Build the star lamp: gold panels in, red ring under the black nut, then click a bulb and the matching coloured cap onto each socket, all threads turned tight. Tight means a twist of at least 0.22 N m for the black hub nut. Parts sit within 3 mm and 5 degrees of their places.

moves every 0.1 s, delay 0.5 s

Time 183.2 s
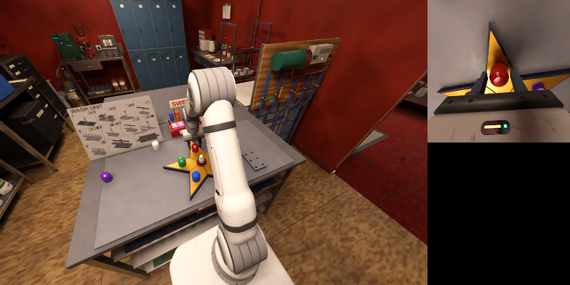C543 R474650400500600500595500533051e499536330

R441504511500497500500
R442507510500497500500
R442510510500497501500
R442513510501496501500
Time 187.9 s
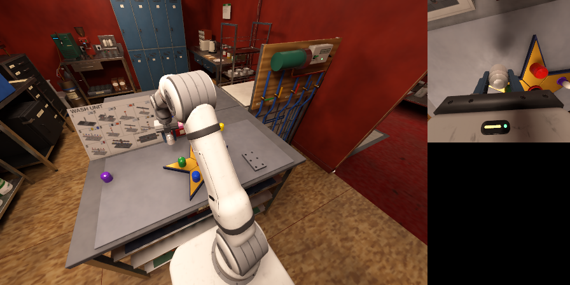C543 R444634396499600500595501532041e487537326

R543499481
R534501484
R524503489
R516503493
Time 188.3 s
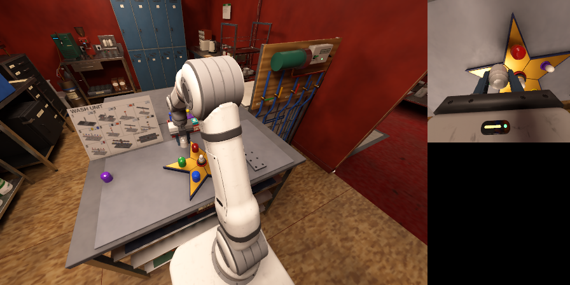C543 R462631388499600500595501532041e499528315

R508503496
R503502499
hold
R500501500
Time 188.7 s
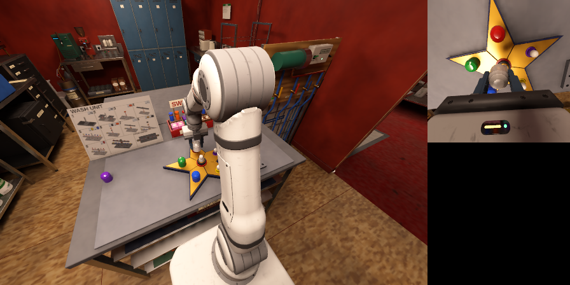C543 R481631380499600500595501532041e508523306

hold
hold
hold
R501510497
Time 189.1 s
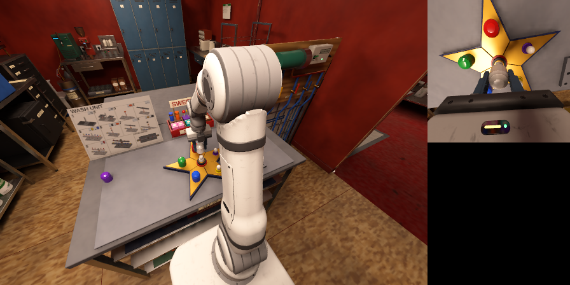C543 R484632378500600500595500532041e509522304

R502521494
R502527494
R501526497500498499500
R501520499500492499500
R500515500500485500500
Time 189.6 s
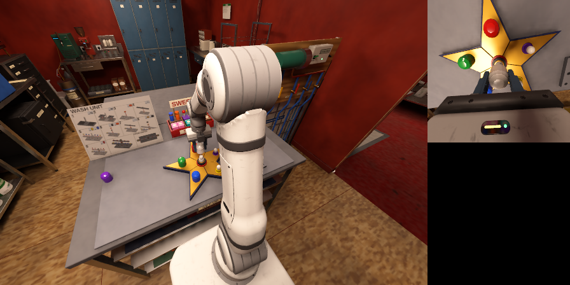C543 R484632378500600500595500532041e509523304

R500509500500480501500
R500507500500479500500
R500507500500480500500
R500508500500483500500
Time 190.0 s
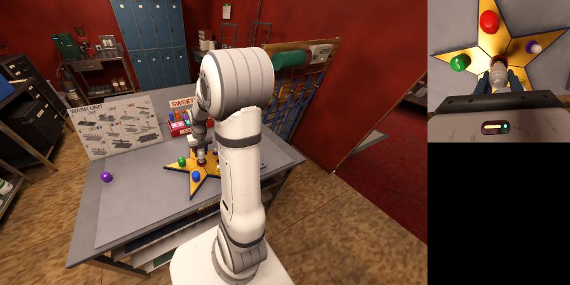C543 R484641376500600500594500533041e508524308

R500512500500489500500
R500517500
R500517500
R500517499
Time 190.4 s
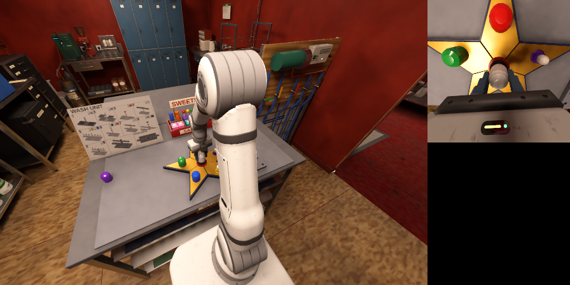C543 R484646376500600499583500555041e507525311

hold
hold
R500509499
R500502499
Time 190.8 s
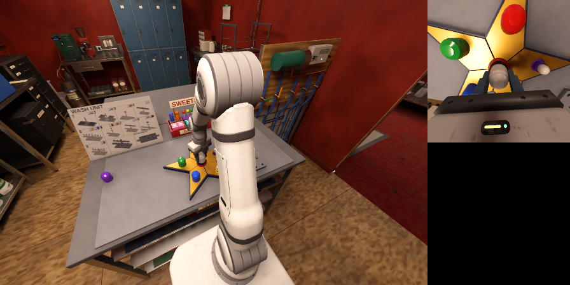C543 R484648377500600500573500568041e506526313

R500499499
R500498499
R500497499
hold
hold
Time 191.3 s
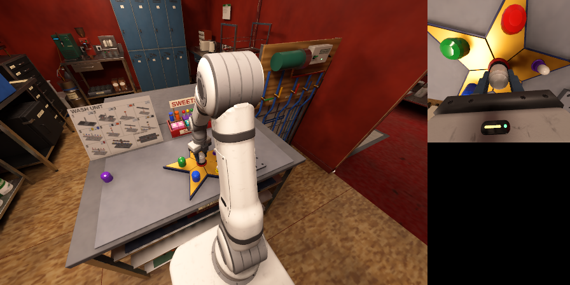C543 R484648377500600500573500568041e506526313

R500497499500500500511
hold
hold
hold
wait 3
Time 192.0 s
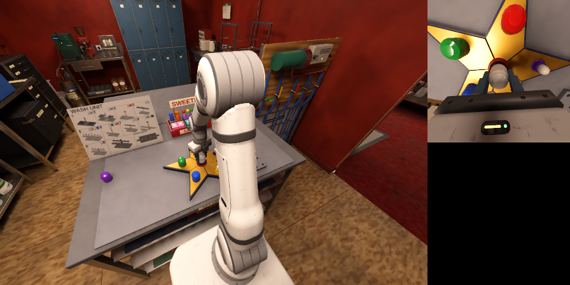C543 R484648376500600500573500569041e507525311

hold
R500489500
R498477500
R488468498500496500500
